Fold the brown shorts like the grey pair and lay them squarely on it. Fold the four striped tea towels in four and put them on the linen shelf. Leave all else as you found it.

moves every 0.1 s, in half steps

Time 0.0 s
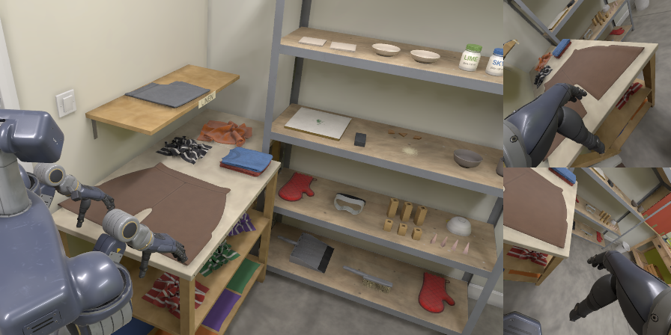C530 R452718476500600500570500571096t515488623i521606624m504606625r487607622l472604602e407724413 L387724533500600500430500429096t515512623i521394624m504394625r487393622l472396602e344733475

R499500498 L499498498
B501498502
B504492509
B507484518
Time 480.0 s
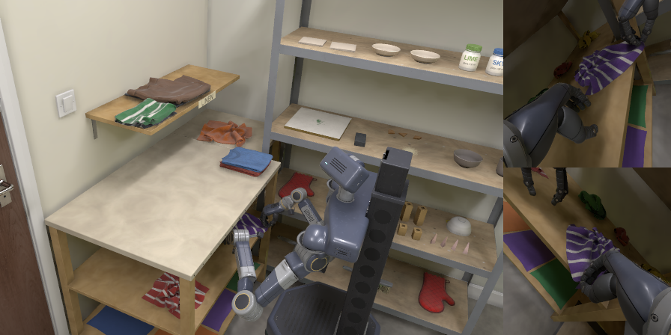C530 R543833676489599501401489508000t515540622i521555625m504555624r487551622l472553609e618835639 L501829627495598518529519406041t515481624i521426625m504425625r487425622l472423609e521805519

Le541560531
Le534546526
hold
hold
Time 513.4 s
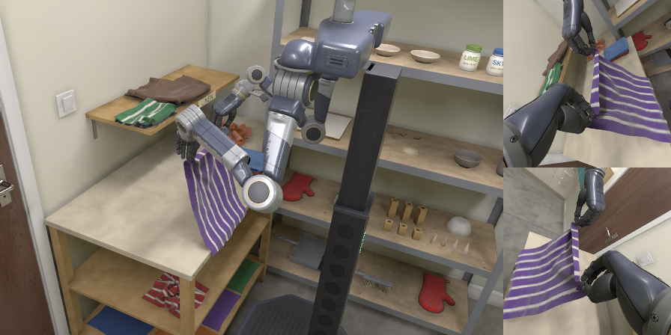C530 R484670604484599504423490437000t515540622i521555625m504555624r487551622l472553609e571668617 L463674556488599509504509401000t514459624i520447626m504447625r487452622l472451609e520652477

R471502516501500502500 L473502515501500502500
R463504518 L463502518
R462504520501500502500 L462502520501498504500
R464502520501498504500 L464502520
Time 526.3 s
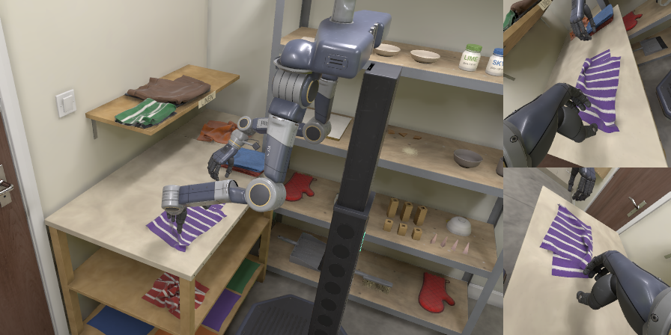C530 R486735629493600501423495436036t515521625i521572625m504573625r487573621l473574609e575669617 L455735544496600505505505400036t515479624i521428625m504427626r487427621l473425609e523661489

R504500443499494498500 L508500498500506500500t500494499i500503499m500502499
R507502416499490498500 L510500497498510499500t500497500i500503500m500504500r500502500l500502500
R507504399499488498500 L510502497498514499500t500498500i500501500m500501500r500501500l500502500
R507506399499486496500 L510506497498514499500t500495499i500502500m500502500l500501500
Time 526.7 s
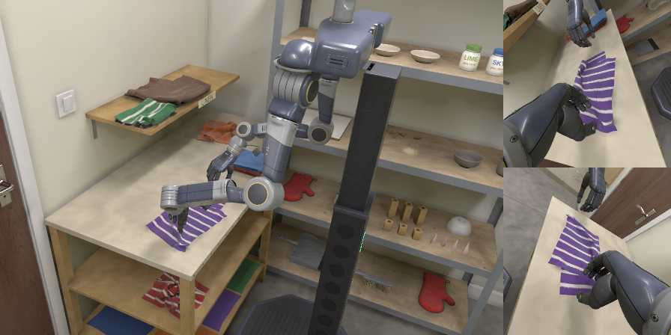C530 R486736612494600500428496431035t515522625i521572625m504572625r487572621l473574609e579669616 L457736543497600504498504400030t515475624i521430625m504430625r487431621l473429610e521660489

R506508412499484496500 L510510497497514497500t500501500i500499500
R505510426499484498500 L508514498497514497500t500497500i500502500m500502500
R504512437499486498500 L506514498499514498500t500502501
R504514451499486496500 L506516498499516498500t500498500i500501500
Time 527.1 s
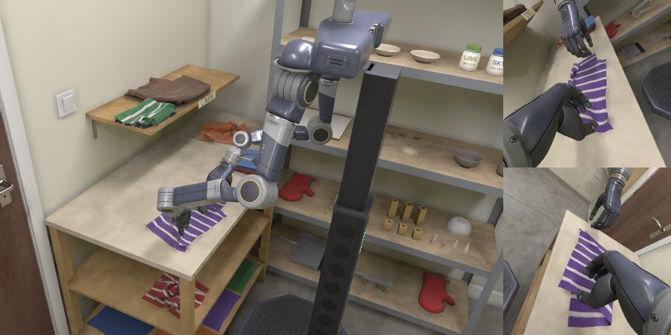C530 R487739595497600500436498423035t515522625i521572625m504572625r487572621l473574609e577669617 L458739543499600503487503401027t515473624i521431625m504431625r487431621l472430610e517659489

R503518466499486496500 L504520499498514499500t500501500i500501500
R504526482499488498500 L504526501498510499500
R502534493500492500500 L504532501498508499500
R502540499 L502536501
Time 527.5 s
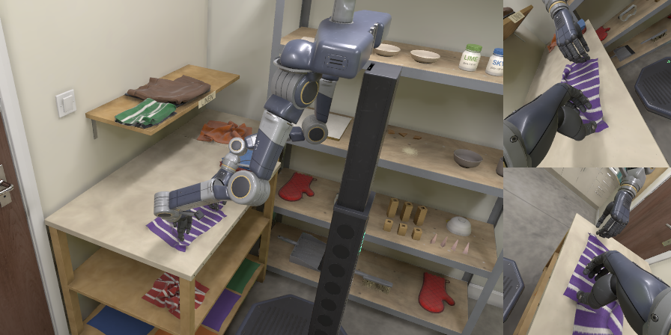C530 R487745590499600500443499418035t515522625i521572625m504572625r487572621l473574609e572669617 L459745542501600501478502402027t515474624i521432625m504432625r487431621l472430610e511658492

R502538501 L502532501
R502524501 L504518501
hold
L502498499
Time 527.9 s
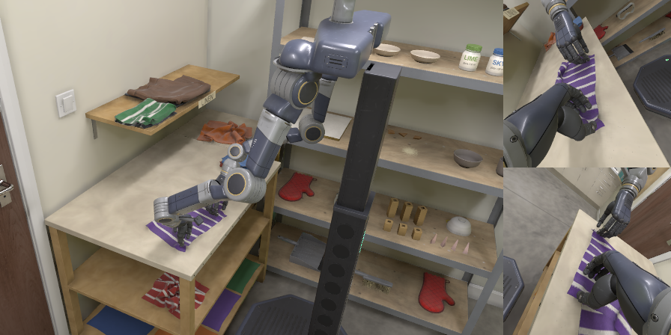C530 R487750590499600500443499418035t515522625i521572625m504572625r487572621l473574609e570668617 L459750542501600501478501402027t515474624i521432625m504432625r487431621l472430610e509658494

L502498499
hold
R504502499 L501502502
R503506497 L501508502
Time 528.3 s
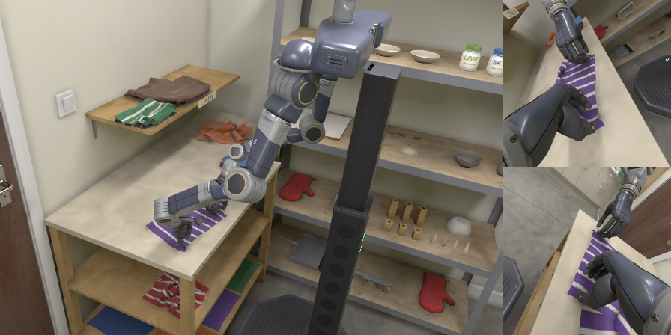C530 R487750590499600500443499418035t515522625i521572625m504572625r487572621l473574609e570668617 L459750542501600501478501402027t515474624i521432625m504432625r487431621l472430610e509658494

R505512495 L502512501
R505514495 L504516499
R503516497 L502516501
R502516499 L502516501
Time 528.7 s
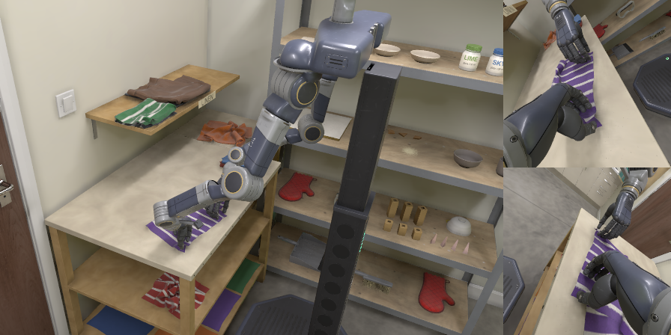C530 R488754588499600500443499418035t515522625i521572625m504572625r487572621l473574609e569668617 L459754542501600501478502402027t515474624i521432625m504432625r487431621l472430610e507658497

R502512501 L502512499
R502508501 L502508499
R502504501 L502504499
hold
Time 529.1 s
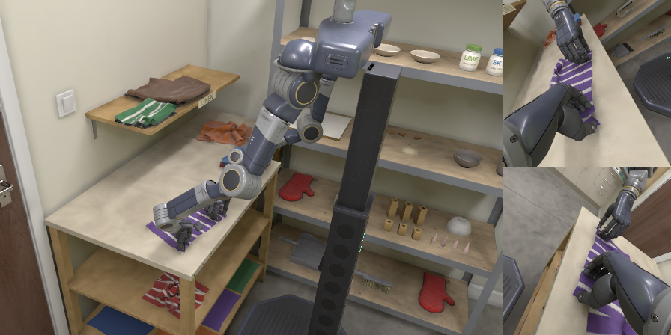C530 R488755589499600500443499418035t515522625i521572625m504572625r487572621l473574609e568668617 L459755542501600501478502402027t515474624i521432625m504432625r487431621l472430610e506658498

hold
Rt500506500i500495500m500495500r500495500l500494500 Lt500497501i500504501m500505500r500504500l500505500
Li500504500
R502504499i500495500m500495500 Lt500496500i500505500m500505500r500504500l500505500
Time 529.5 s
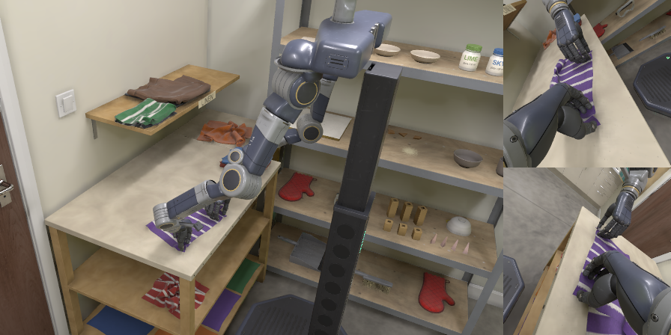C530 R488755589499600500443499418030t515523625i521568625m504568625r487568621l472569609e568668617 L459755542501600501478502402023t515473625i521434626m504436625r487435621l472434610e505658498

R502504499t500507500i500494500m500495500r500495500l500496500 Lt500496499m500501499r500507500l500506500
Rt500507499i500498500m500499500r500495500l500495500 Lt500490498i500505499m500502499
Rt501513497i500495499m500498499r500494500l500495500 Lt501485496i500507498m500503499r500505500l500504500
Rt501520495i500493498m500496499r500495500l500495500 Lt501486496i500507498
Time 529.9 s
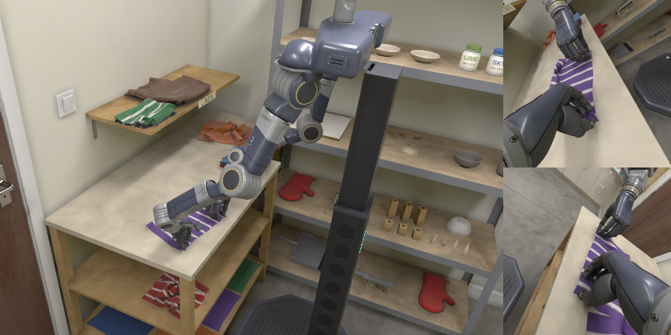C530 R488755589499600500443499418020t515529624i521564625m504565625r487562621l472564609e567668617 L459756543501600501478501402008t516462622i521439625m504439624r487441621l472439610e505658498

Ri500493498m500495499 Lt501491497i500507498m500503499r500502500l500502500
Lt500498499i500504499
R504502499i500497499r500498500l500498500 L504500499t499501501i500501500m500501500r500502500l500502500
Rt500499501i500499500r500498500 Lt499503502i500500501
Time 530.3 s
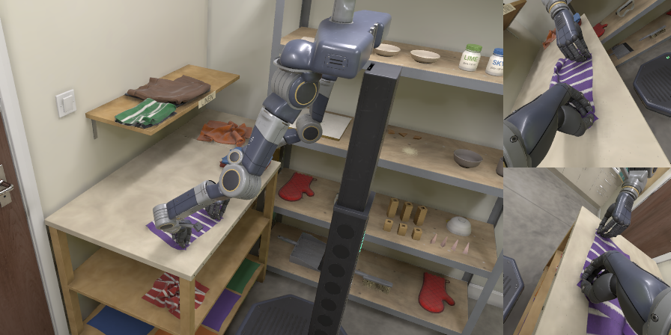C530 R487756588498600500443499418003t516542621i521559624m504561624r487559621l472561609e567668617 L459756542501600501478502402003t516459622i521443624m504440624r487443621l472441610e505658498

R504500499t500496501l500498500 Lt499505502i500499501
Rt500495502i500501501r500498500 Lm500500501r500502500l500501500
R502500499t500495502m500500501l500498500 Lm500501501l500502500
Rt500496502 Lt500503501r500502500
Rr500499500
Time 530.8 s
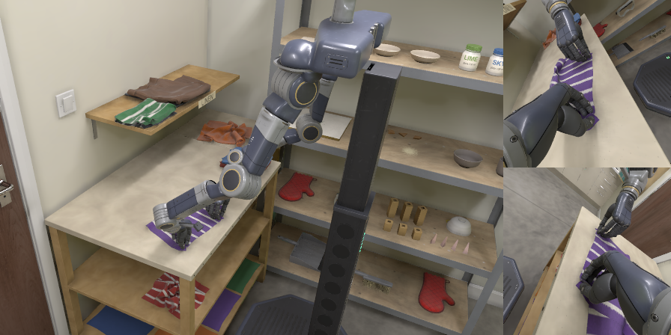C530 R487756588499600500443499418007t516537623i521559625m504561625r487557622l472558609e567668617 L459756542501600501478502402007t515464623i521443624m504441625r487444622l472443610e506658498

Rr500499500
Rl500499500 Lr500502500
Rt499497501r500499500 Lt500502501
R502502499498500501500t500501500i500499500m500499500 L504502499500500500500t500498500i500501500m500501500
R502502501t500505498i500497499m500498499 L504502499502500499500t501494498i500503499m500502499
R502502501496500501500t501508497i500495499m500497499r500499500 L504502499504500499500t501491497i500504499m500503499l500501500
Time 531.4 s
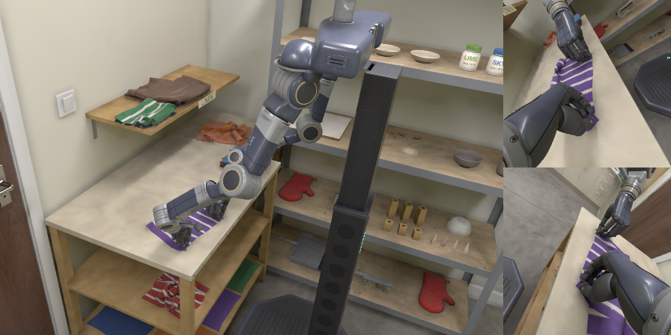C530 R487756588498600499443498418004t515539623i521558624m504559624r487556622l472557609e567668617 L459756542501600502478503402004t515461623i521444624m504442624r487445622l472444610e506658498

R502502501495500503500 L502502499506500498500i500504499
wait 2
Rl501499500
Lr501501500
hold
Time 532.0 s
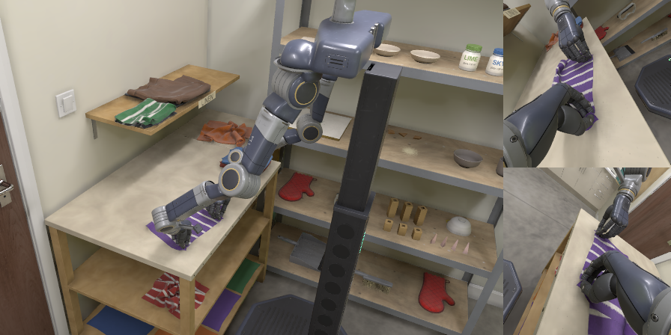C530 R487756588497600496443495418001t516541622i521557624m504558624r487555622l473557609e567668617 L459756542502600505478505403002t515460622i521444624m504443624r488446622l472444610e505658499

hold
hold
Lr500501499
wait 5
R497488505 L502490501e501496489
R494474510501502502500 L501478504501498502500
R490460515501504504500t500504499 L498464509501496504500
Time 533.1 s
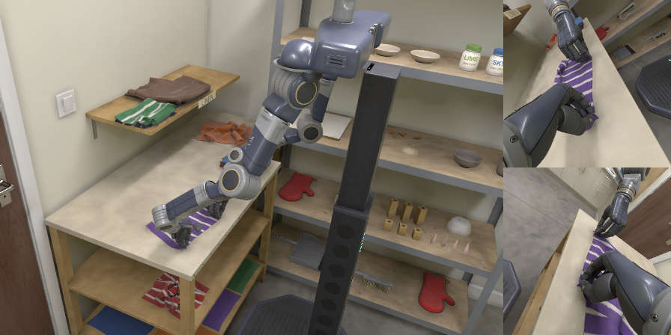C530 R486753589496600497443495418001t516542622i521557624m504558624r487555622l473557609e569668617 L458754543501600505479505402001t515459622i521445624m504443624r488446622l472444610e506658497

R486450518503506503500 L497454513501494504500
R483444521503506503500m500499500 L496448516501494504500
R484444525503506503500r500499500 L496450518501494504500
R482446525501506504500i500496499l500499500 L492452519502494506500
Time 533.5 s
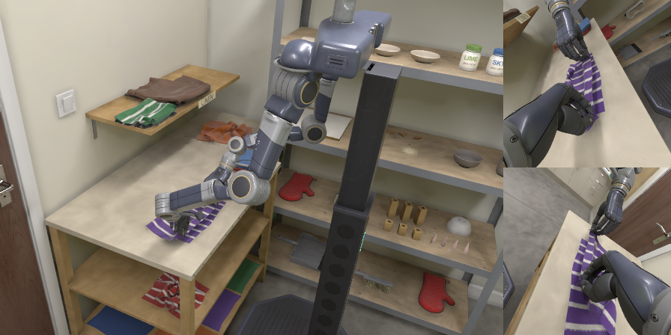C530 R482742594494600499439495421000t516542622i521557625m504558624r487555622l473556609e572668617 L457743546498600506483505402001t515459622i521445624m504443624r488447621l472444610e513659492

R482448525502506506500t500504499 L491450521503494505500e512498484
R482448527504504507500 L490450523503494505500
R482448527504504507500m500498500 L486450524504494507500
R480450528502506508500r500499500 L487450528504496507500
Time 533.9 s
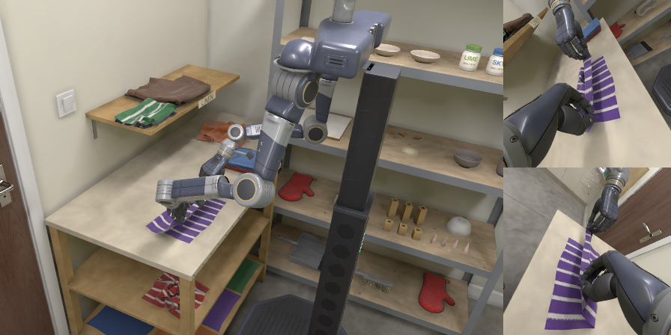C530 R478730600489599502436494423000t516542622i521557625m504557624r487554622l473556609e574669617 L454733551493599508487507401001t515459622i521445624m504443624r488447621l472444610e515659489

R481450530502506506500t500505499i500496499 L487450528502496508500m501502500
R479452530504506507500l500499500 L485450529502494508500
R477452531502506508500i500495498r500499500 L483452529504494507500l500501500
R478452533502504508500t500506498m500497499r500499500 L483448529504494507500i499503499r500501500e490494494
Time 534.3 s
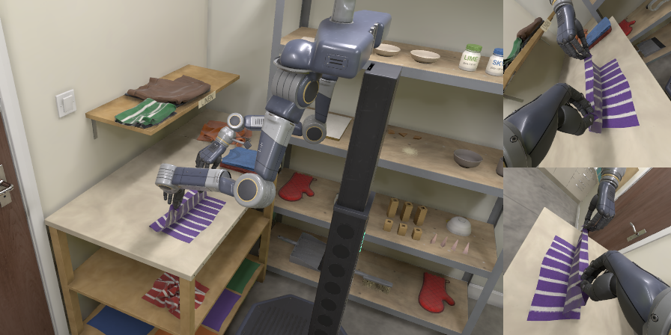C530 R473720606483599504433492426000t516542623i521557625m504557625r487553622l473555609e572669618 L450722557487599510491508401001t515459622i521445624m505443625r488447621l472445610e515658489

R478452533504504509500i499494498l500499500 L483446531504494509500t501495499e488492495
R478452535504506509500r500499500 L484446533504496509500
R476452535503506510500 L482446534504496509500i500504499
R474456534503504512500 L480450532504494509500t501494498m500503499
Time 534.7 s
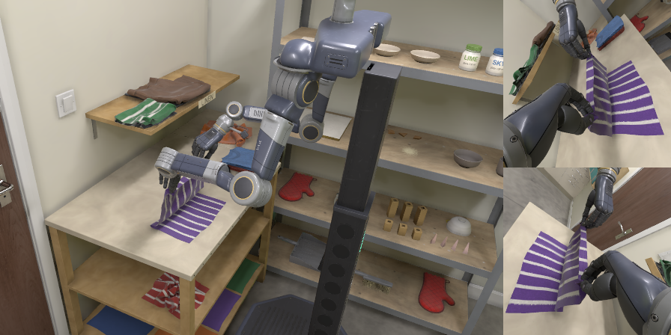C530 R467709614477597507431489429000t515542623i521557625m504556624r487552622l473554609e570668618 L445710564480597512494511401000t515459623i520444625m505443625r488448621l472445610e513657488

R471462530503504512500 L475454529505494511500r500501500l501501500
R463468526503504512500e473498499 L469464525505496513500i500505499
R459476523506502515500e472496497 L462474522508498514500
R454482520507502519500 L454482520509498518500
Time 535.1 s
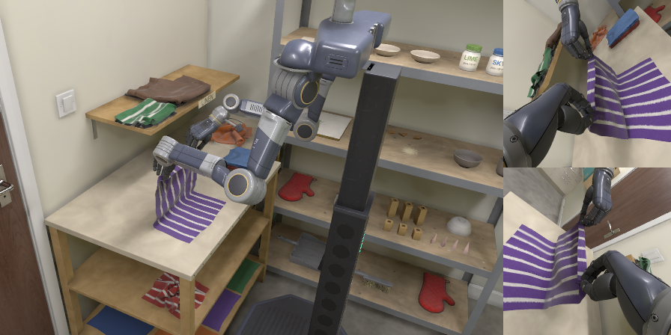C530 R458702620468594511431484430000t515542623i521556625m504556624r487552622l473554609e564667618 L437702571471595516496515401000t515459623i521445625m505443625r488448621l473446610e509656490

R452488521508502521500 L450488521508500521500t501493498m500504499
R454500522508500521500 L454502520508500521500l500501500
R460516521508500516500 L459518519507500519500r500501500
R465536517506500515500 L467538515506500515500i499505498
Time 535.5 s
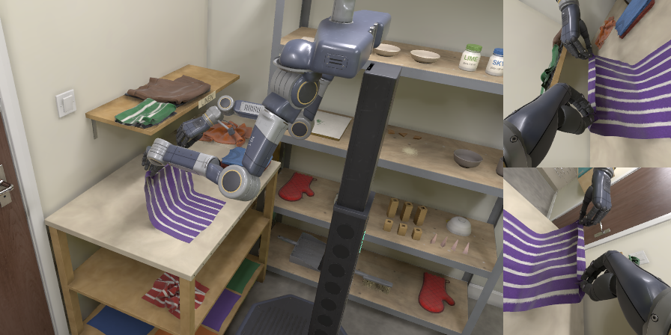C530 R447702625455588516433479429000t515542623i521556625m504556624r487552622l473554609e560666619 L426702575458588521493520402000t515459623i521445625m504444626r488449621l473447610e505656494

R469552514506500515500 L471550514505500513500i499506498m500504498
R473556513505500511500 L473554513505500511500t501492497
R476552512502500506500 L476552510504500507500i500506498
R482540509501500504500 L484542508
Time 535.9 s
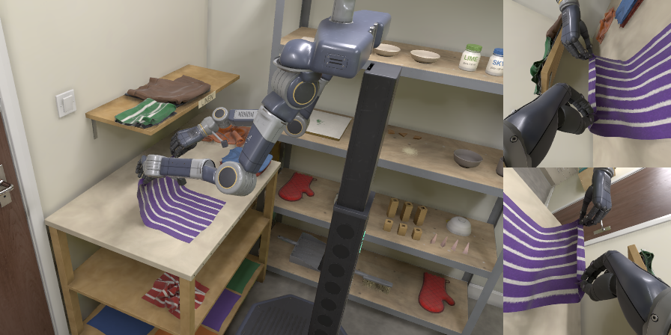C530 R439714628449584519435476428000t515542623i521556625m504556624r487552622l473554609e555665621 L419714578452584524491523403000t515459623i520445625m504444625r488449621l473447610e502657501

R489528505 L489528507501500504500
R497514503501500502500 L497514503
R502502501
hold
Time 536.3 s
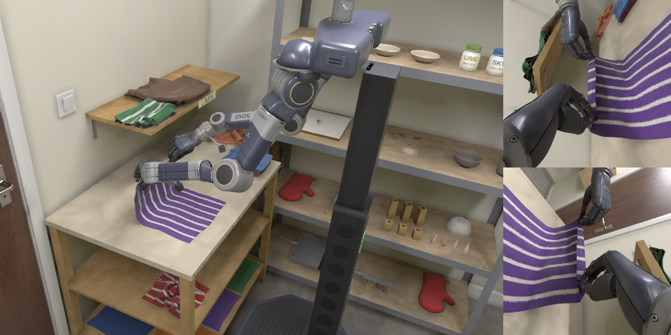C530 R437718629447583519435475428000t515542623i521556625m504556624r487552622l473554609e552664621 L417718579451583525491523403000t515459623i521445625m504444625r488449621l473447610e501657504

hold
L502498499
hold
hold
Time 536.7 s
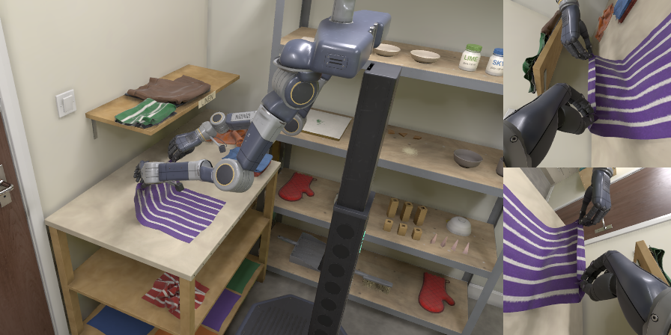C530 R438718629447583519435475428000t515542623i521556625m504556624r487552622l473554609e552664621 L417718579451583525491523403000t515459623i521445625m504444625r488449621l473447610e501657504

hold
hold
hold
R512502497499500496500 L512500497497498497500e496496491
R521506492498500492500 L521504492496498491500
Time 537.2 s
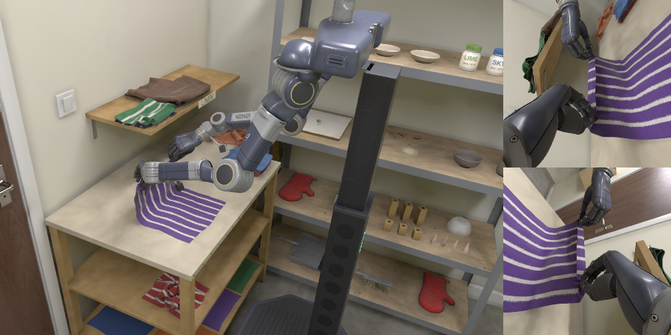C530 R438718629448584519435476428000t515542623i521556625m504556624r487552622l473554609e553664621 L418719579451584524492523403000t515459623i521445625m504444625r488449621l473447610e501657503

R531510486495500489500 L528510489495500487500
R539512484492500486500 L536512486494500485500
R545516482494500485500 L541514483494500485500
R543514483495500487500 L543514483495500487500
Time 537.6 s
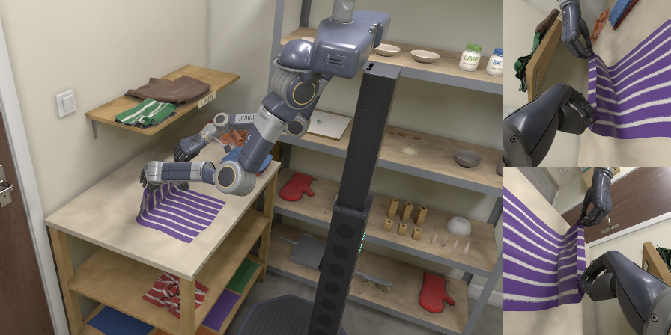C530 R446721625457589515433480429000t515542623i521556625m504556624r487552622l473554609e557666620 L425722576461590520494519402000t515459623i521445625m504444625r488449621l473447610e503657500

R545516482495500487500 L545514484495500489500
R543516484495500489500 L545516484495500489500
R543518484495500489500 L545518484495502489500e517504487
R542518485495500489500 L541518483495500489500e515502488
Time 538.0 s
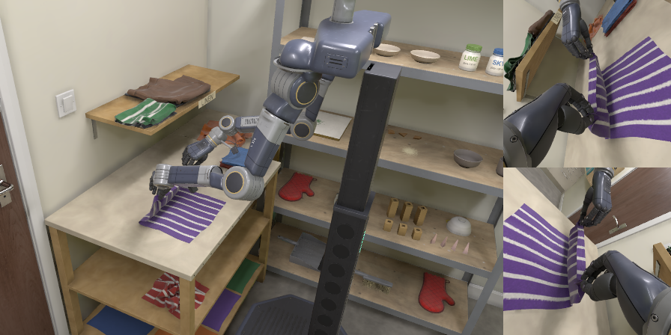C530 R456726621465593511431483430000t515542623i521556625m504556624r487552622l473554609e563667619 L435726572469593517495516401000t515459623i521445625m504444625r488449621l473447610e508659497

R540522485496500491500 L541520483495500489500e519504493
R540524485497500490500 L540522485496500491500e520506497
R540528485497500490500 L538526486496500491500e520508497
R538528486496500491500 L540528485496500491500e518508499
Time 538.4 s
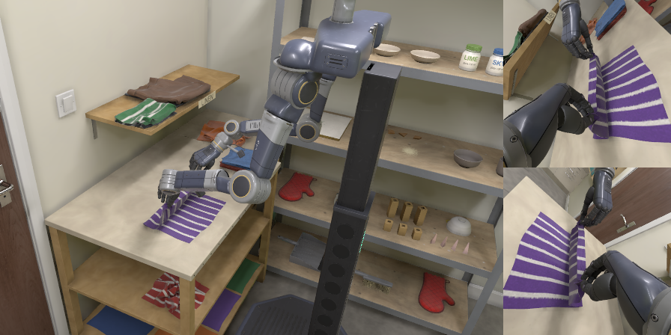C530 R464731617472596509430486430000t515542623i521556625m504556624r487552622l473554609e568668618 L443731568476596514497513401000t515459623i521445625m504444625r488449621l473447610e513661496

R538528486496500491500 L537528484496500491500e518506499
R538528486496500491500 L538528486497500490500e517504502
R538530486496500491500 L538530486496500491500
R536530486497500490500 L537530484496500491500
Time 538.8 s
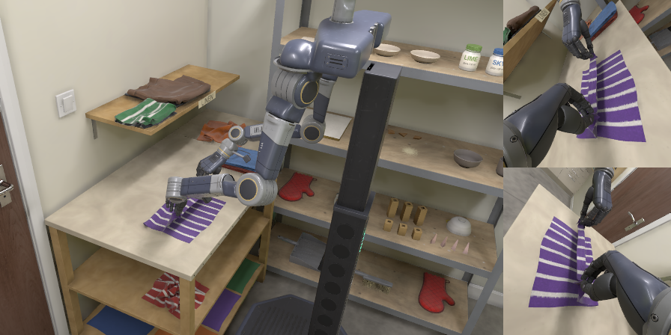C530 R473738614479598506429489431000t515542623i521556625m504556624r487552622l473554609e572668617 L452738565483598511498510401000t515459623i521445625m504444625r488449621l473447610e518662496

R536532486497500490500 L536530486496500491500
R536532486496500493500 L536528486496500491500
R536530486496500493500 L538528486496500491500
R538530486496500491500 L537530484496500493500
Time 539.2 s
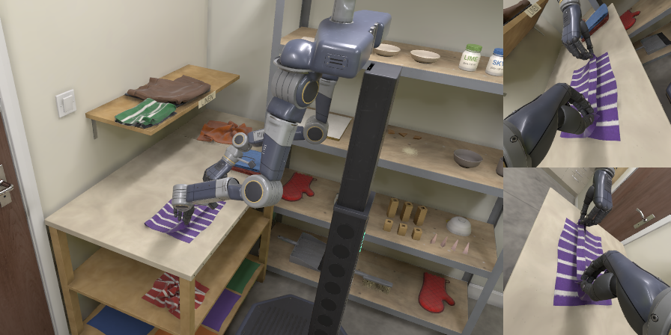C530 R480745611486599503428492431000t515542623i521556625m504556624r487552622l473554609e575669617 L459745561490599508498507400000t515459623i521445625m504444625r488449621l473447610e522663497

R536530486498500492500 L536532486498500492500
R532532489498500492500 L532532488498500492500
R517528495 L516528492497500495500
R502522499497502497500 L502522499497500495500
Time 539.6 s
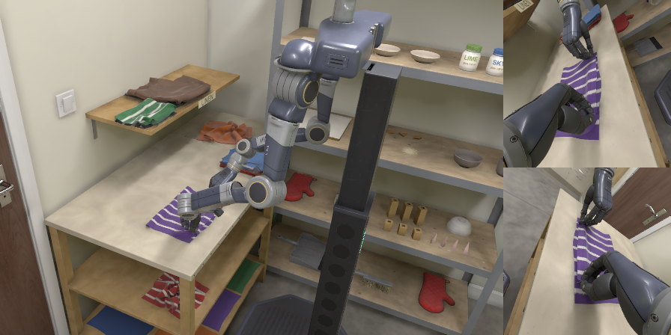C530 R487752608491600501428495431000t515542623i521556625m504556624r487552622l473554609e576669617 L466752559495600506499506400000t515459623i521445625m504444625r488449621l473447610e523664499

R496512501 L499512502
R501504502499500498500
L502498499
hold
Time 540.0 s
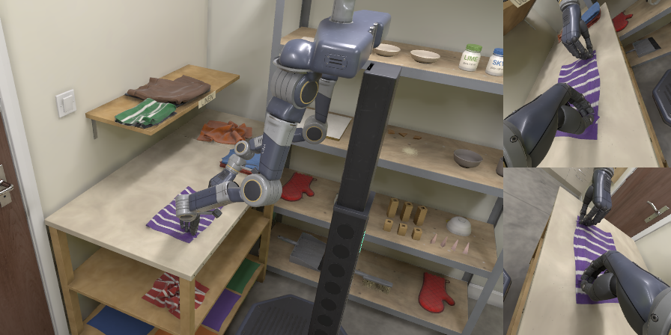C530 R486754608493600500427495431000t515542623i521557625m504556624r487552622l473554609e574669617 L465754559496600505499505400000t515459623i521445625m504444625r488449621l473447610e521664499

hold
hold
hold
R501500502t501504499i500496499m500499500r500501500l500501501 Lt501494498i500504498m500502499r500499501l499499500
